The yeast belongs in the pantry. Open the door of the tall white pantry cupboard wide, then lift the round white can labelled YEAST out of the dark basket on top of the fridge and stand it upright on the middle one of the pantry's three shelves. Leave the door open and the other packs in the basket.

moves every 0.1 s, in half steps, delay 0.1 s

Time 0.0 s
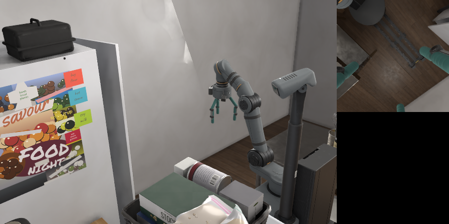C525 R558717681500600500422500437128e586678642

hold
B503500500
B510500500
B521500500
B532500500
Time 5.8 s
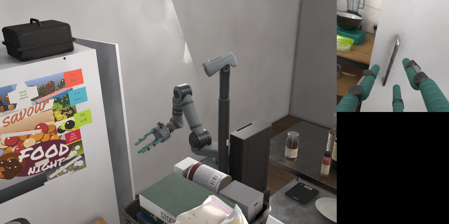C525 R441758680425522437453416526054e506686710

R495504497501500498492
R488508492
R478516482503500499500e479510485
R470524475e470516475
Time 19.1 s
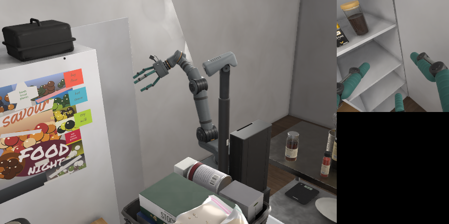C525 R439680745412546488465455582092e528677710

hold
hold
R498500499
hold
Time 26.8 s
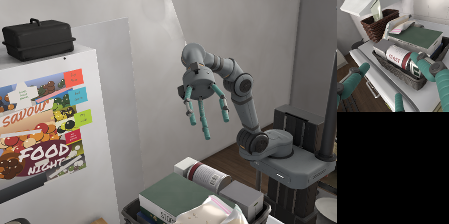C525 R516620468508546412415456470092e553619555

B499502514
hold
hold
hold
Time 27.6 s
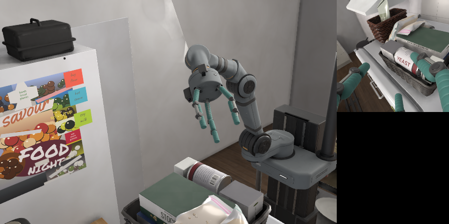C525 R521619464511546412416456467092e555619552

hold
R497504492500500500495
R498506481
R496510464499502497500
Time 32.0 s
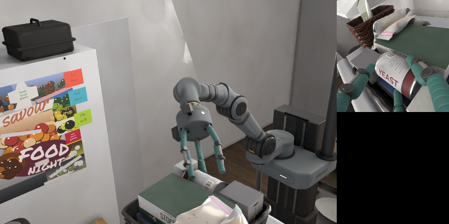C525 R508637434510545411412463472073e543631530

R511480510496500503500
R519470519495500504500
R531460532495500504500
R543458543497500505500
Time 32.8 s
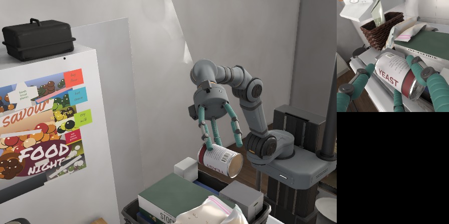C525 R523624447507542410413459474073e559620543

R529484531
R518492518
R507496508
hold
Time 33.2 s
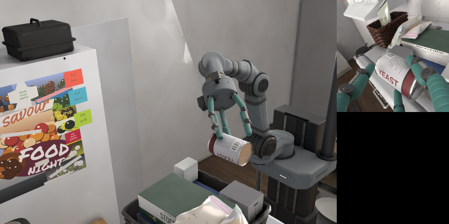C525 R529621453508543410413459473073e566617549

hold
R500500500
hold
hold
B501494496
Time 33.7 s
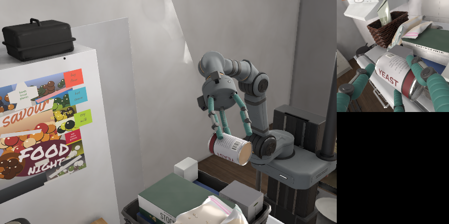C525 R529621453508543410413459473073e566617549

B501485490
B500473483
B501463476
B503454469
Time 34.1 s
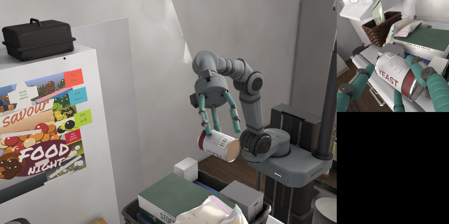C525 R522622459505543410412459475073e562617555

R495498506 B505446464
B507440461
B508436459
B510435457
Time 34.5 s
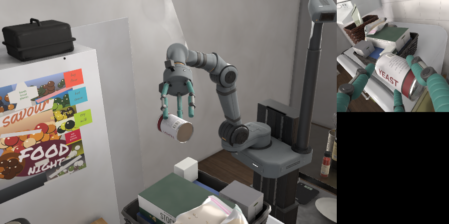C525 R489621492495543410410459486073e543617578

B513435456
B515437457
B516441460
B516448464
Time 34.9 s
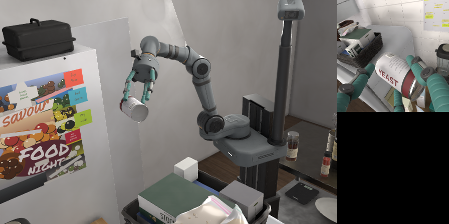C525 R455621530483543411409459498073e520617608

B515455469
B513463474
B511473480
B507483487
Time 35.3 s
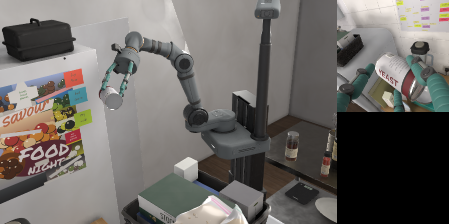C525 R435621555476543413409460505073e504617631

B503492495
hold
hold
hold
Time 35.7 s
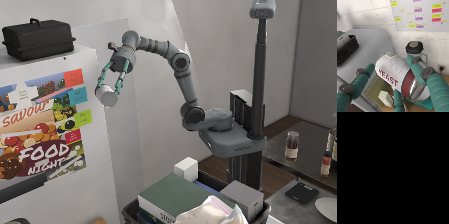C525 R430621562474543413409459507073e500617636

hold
hold
hold
hold
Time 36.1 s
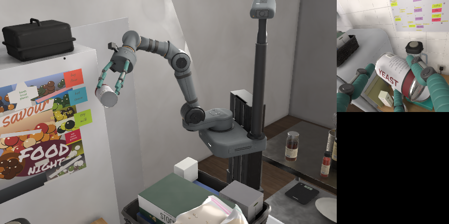C525 R430621561474543413409459507073e500617636

hold
hold
R501508507501500503500
R502518514503498504500
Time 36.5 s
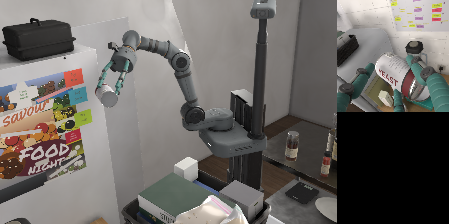C525 R430621561474543413409459507073e500617636

R503534524506496505500
R505550534511494510500
R505566547515492514500
R506580557517492515500
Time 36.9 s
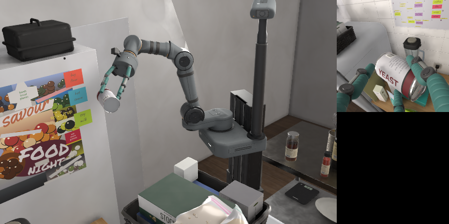C525 R431630567474546415412453502073e504617639

R508590563519490516500
R508594563520490517500
R508594563523490516500
R508592563521490515500
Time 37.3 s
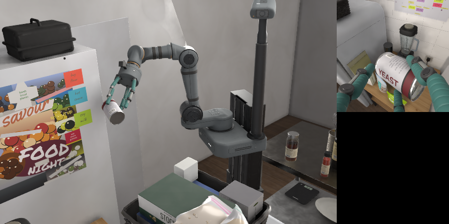C525 R432650581473553420419442490073e511616644

R508592563520488517500
R507594564520490517500
R507592564520490517500
R507592564520490517500
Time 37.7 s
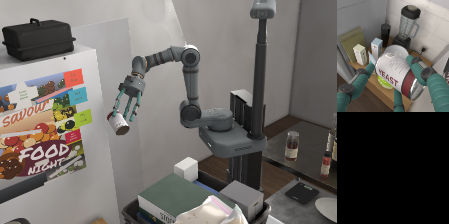C525 R434670594471561426428435475073e514616648

R507590564520490517500
R507592564519490519500
R507594564519490519500
R507592564520490517500
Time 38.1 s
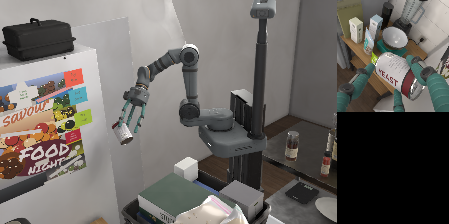C525 R435687606468566432439431462073e513616652

R507590564522490518500
R506588562520490517500
R503572551518492514500
R500552538512494511500e465504502
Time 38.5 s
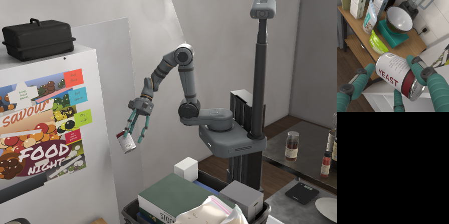C525 R437709621463571440453430447073e507616656

R498542530511496510500e464506483
R498542526512496508500e461508484
R490556537514494512500e447516502
R479572554519490516500e430530522
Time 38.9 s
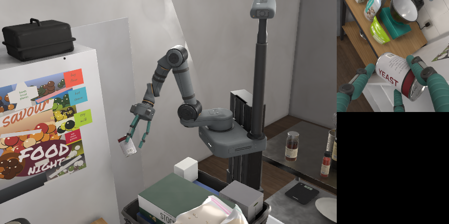C525 R436719628460572444460431440073e499617656

R463580564519490519500e428544535
R454578564520490517500e437552535
R448576561520492517500e444562534
R444574561521492520500e451562533
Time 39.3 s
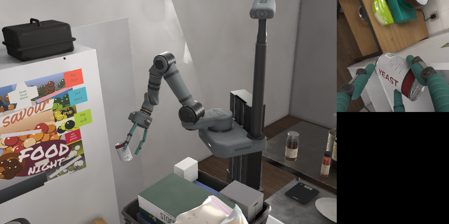C525 R428737642455574450474435428073e483626663

R441572562521492520500
R440572564521490520500
R440572564521490520500
R439572561521492520500
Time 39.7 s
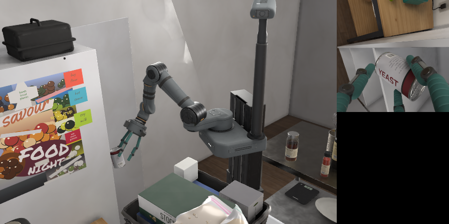C525 R416753655448574457488444418073e472641672

R437568557519492519500
R434566549518492518500
R427560537517494515500
R422554521513496514500
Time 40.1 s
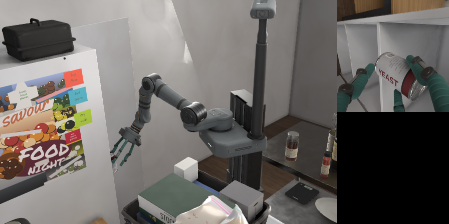C525 R403769666442572462500454411073e464659679

R413546498509498509500
R407538479506500505500
R402534468
R398530461
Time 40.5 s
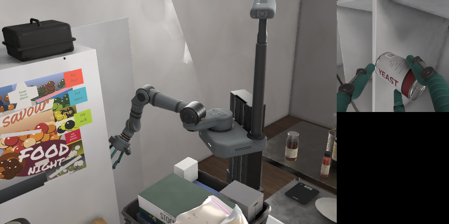C525 R385780665439572465504459409073e455673676

R400528462
R407528463
R424526468
R439524473
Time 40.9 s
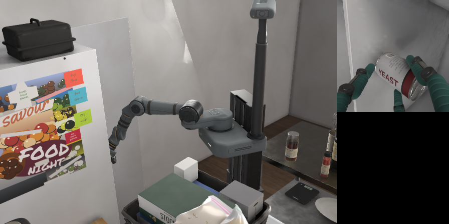C525 R366788658440572466504460409073e446687670

R457520483
R474520489
R485516494
R491512495
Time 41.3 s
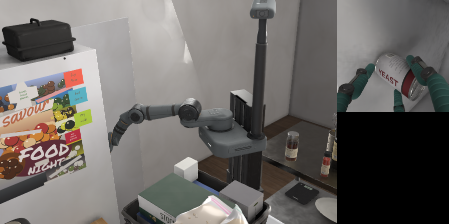C525 R358794655439571466504460409073e443697668

R496508498
R501510498
hold
R499510497
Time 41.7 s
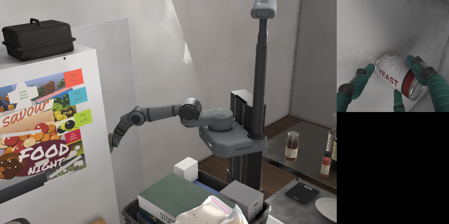C525 R358794655438570465504458409073e443701668

hold
hold
R501510498503500499515
hold
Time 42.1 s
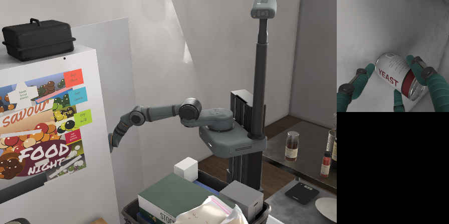C525 R357794655438570465504458409073e443701669

R497504496
hold
hold
R500500500
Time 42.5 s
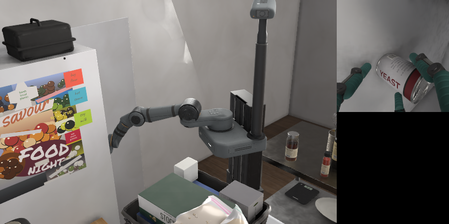C525 R358795654438570466504459409088e443701668

R500498500
R505494503
R512486506
R524474515
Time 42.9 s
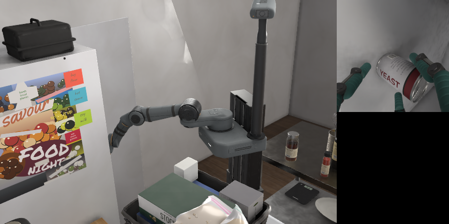C525 R358795654438571466504459409088e443700668

R540466523500500500540e504440518
R558464532e513434523
R571464541
R584464546
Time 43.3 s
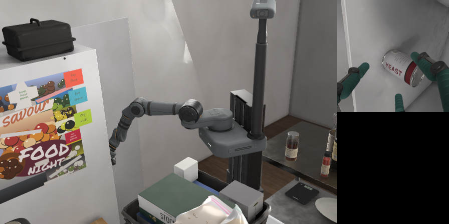C525 R366788659438570466504460409094e445689671

R586468547
R579474543
R563480535
R544486525
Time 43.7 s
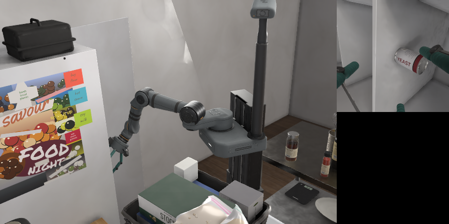C525 R385781670437570466504460409128e454677678

R525492513
R511498505
hold
hold
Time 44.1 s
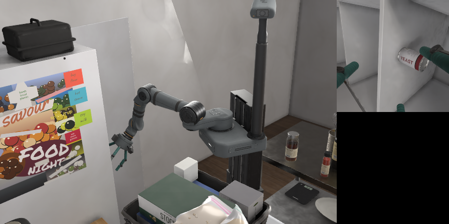C525 R390779673438570466504459409128e457674681

hold
hold
hold
hold
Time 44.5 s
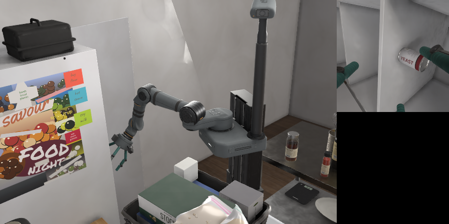C525 R390779672438571466504459409128e457674682

hold
hold
hold
hold
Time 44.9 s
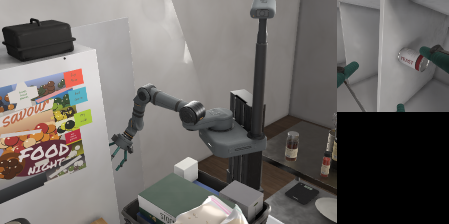C525 R390779673438571466504459409128e457674682

hold
hold
hold
hold
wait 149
done
